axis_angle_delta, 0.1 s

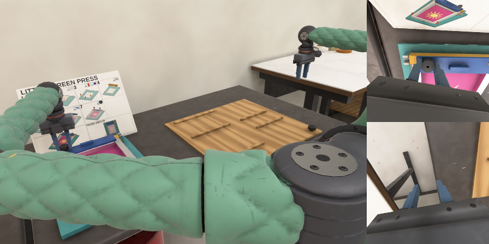R 822 -630 887, 0 0 -100, -7 100 0, 44. L 887 549 819, 0 0 -100, -12 -99 0, 31. Base. Camera -89 522 1322, 80 -40 -45, -46 -88 -5

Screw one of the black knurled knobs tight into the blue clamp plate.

right position: 0.0 0.0 0.0
left position: 0.0 0.0 0.0; rotation: 0.03 0.08 1.00 0.2; gripper: 2.1
base: 0.0 0.0 0.0
